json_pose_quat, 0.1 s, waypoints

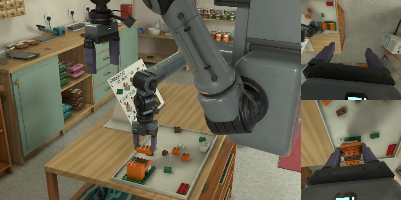R 481 -56 101, 0 0 -100, -98 -22 0, 62. L 440 230 533, 0 0 -100, 0 100 0, 94. Base. Camera -202 997 831, 49 -78 -38, -85 -53 0
{"right": {"position": [0.481, -0.056, 0.101], "rotation": [0.000, 0.780, -0.626, -0.002], "gripper": 0.062}, "left": {"position": [0.440, 0.230, 0.533], "rotation": [0.000, 0.000, 1.000, 0.001], "gripper": 0.094}, "base": [0.000, 0.000, 0.000]}

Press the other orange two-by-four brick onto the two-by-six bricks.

{"right": {"position": [0.481, -0.040, 0.101], "rotation": [0.001, 0.764, -0.645, -0.001], "gripper": 0.052}, "left": {"rotation": [0.000, 0.000, 1.000, 0.000]}}
